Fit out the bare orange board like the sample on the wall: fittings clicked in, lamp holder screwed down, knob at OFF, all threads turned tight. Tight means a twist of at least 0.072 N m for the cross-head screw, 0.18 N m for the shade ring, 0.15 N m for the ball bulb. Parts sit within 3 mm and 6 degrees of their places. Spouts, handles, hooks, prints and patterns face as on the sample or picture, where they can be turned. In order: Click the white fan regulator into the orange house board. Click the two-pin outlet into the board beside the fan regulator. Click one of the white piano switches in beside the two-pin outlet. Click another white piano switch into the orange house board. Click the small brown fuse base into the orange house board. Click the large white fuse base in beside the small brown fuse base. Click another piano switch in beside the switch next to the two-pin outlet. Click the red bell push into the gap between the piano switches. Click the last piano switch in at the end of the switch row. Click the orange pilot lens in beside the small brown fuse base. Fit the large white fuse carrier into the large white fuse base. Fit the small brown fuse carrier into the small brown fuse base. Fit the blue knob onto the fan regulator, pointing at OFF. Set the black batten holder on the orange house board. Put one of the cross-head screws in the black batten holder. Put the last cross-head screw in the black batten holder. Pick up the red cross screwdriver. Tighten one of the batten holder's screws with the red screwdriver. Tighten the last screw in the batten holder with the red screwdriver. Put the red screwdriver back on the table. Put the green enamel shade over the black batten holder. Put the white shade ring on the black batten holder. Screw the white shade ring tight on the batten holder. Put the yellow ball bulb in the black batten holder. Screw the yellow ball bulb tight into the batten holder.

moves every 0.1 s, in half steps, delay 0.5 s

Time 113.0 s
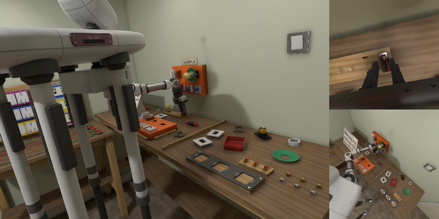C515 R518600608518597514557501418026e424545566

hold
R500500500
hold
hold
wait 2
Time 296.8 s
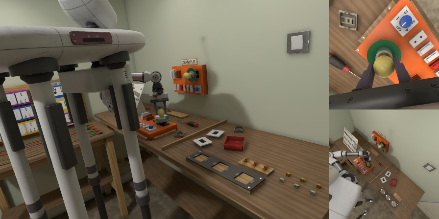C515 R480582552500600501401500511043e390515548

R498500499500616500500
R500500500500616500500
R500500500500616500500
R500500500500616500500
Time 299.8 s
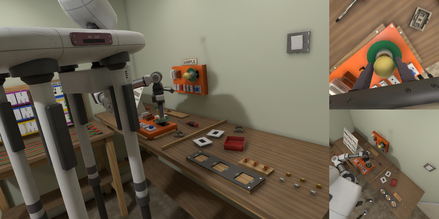C515 R480583552500600501517501401052e391541553

R500500500500384500500
R500500500500384500500
R500500500500384500500
R500500500500384500500
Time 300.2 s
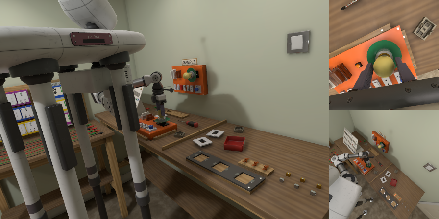C515 R479583552500600501548501412052e391539553

R500500500501384498500
R500500500501384498500
R500500500500384500500
R500500500500384500500
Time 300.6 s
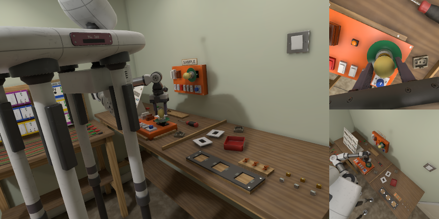C515 R479583552499600501597501477052e390534552

R500500500500384500500
R500498500500386500500
R500498500500386500500
R500500500500384500500e501474494
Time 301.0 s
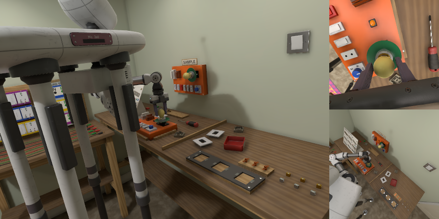C515 R479583552500600501575499566052e389526551

R500500500500384500500
R500500500500384500500
R500500500501384498500e501480492
R500500500500384500500e498500499
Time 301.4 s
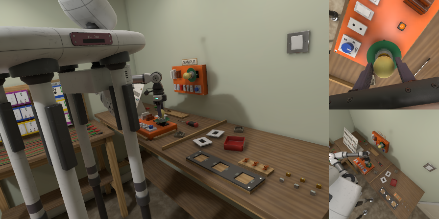C515 R479583552499600501511499599052e390521550

R500500500500384500500
R500500500500392500487e502490496
R501500498500432500500
R500500500500474500500e499508502
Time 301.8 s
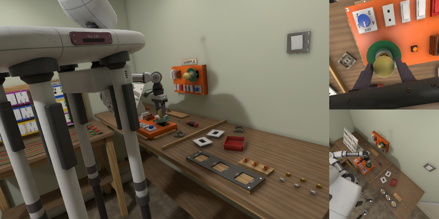C515 R480583552499600501426499567052e390513547

hold
R500500500
hold
hold
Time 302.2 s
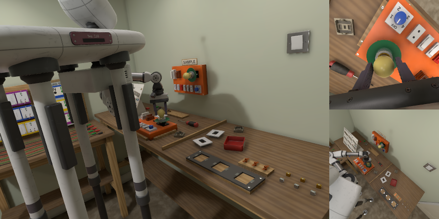C515 R480583552500600501400500501052e390512547

hold
R500500500500544500500
R500500500500590500500
R500500500500610500500
R500500500500610500500
R500500500500610500500
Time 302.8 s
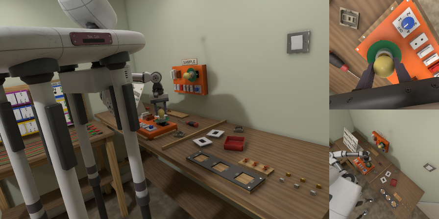C515 R480583552500600501401500490043e390513547

R500500500500610500500
R500500500500612500500
R500500500500612500500
R500500500500610500500
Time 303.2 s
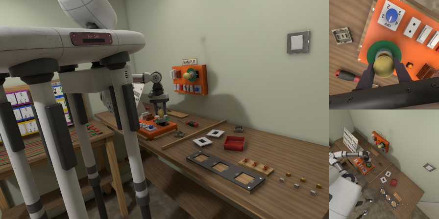C515 R480583552500600501408500540043e390518549

R500500500500610500500
R500500500500610500500
R500500500500610500500e499534506
R500500500500610500500
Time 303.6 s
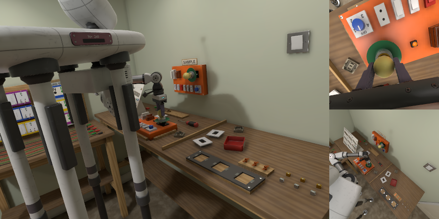C515 R479583552500600501465499594043e389524550

R500500500498612499500
R500500500498612499500
R500500500500610500500
R500500500500610500500
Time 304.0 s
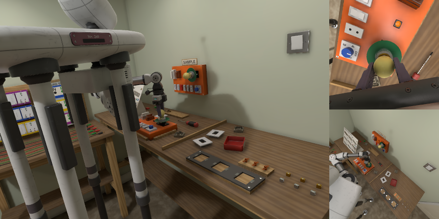C515 R479583552499600501552499585043e390532552

R500500500500610500500e502502501
R500500500500610500500e494484498
R500500500500608500500
R500500500500590500500
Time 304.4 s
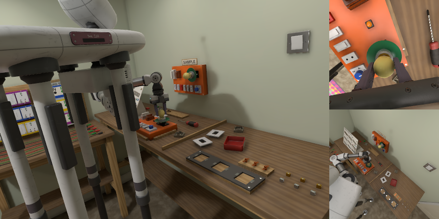C515 R479583552500600500595500531043e390536553

R500500500500566500500
R500500500500542500500
R500500500500526500500
R500500500500514500500
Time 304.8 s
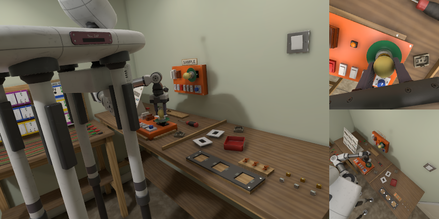C515 R479583552500600501589501454043e390537553

hold
hold
R500500500500502500510
hold
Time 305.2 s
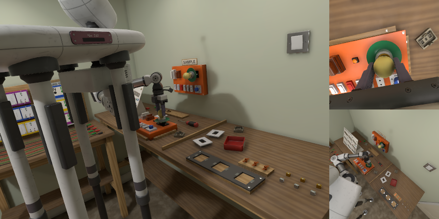C515 R479583552500600501557501418044e390538553

hold
hold
hold
hold
hold
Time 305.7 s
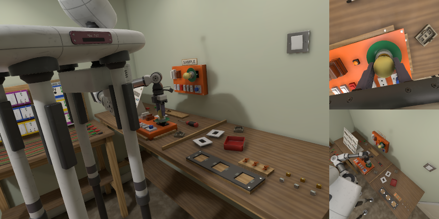C515 R479583552500600501552501415043e390538553

hold
R500480500
R500456500
R500428500e502438494
R500410500e498418488
R498410499e501428487
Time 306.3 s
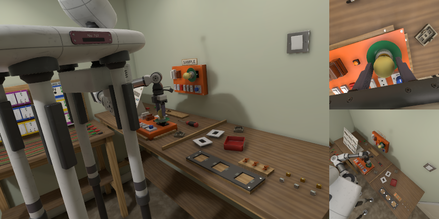C515 R479583552500600501552501414053e391538553

R500426500e505456493
R500456500e503478497
R502480501e503488499
R500494500
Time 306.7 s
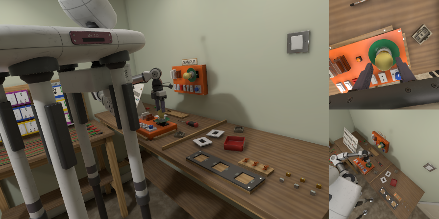C515 R480575552500600501552501414053e391532553

hold
hold
hold
hold
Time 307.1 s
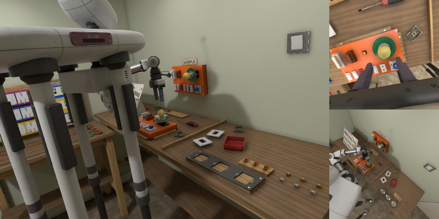C515 R480559552500600501552500414053e392521551

hold
hold
hold
hold
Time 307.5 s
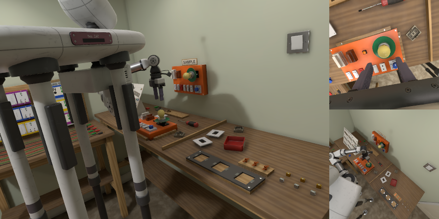C515 R480558552500600500552500414053e392520551

hold
hold
hold
hold
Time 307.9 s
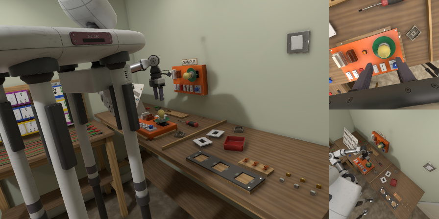C515 R480558552500600500552500414053e392520551

hold
hold
hold
hold
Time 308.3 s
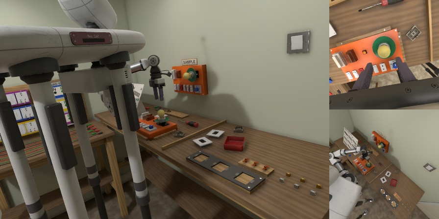C515 R480558552500600500552500414053e392520551

done
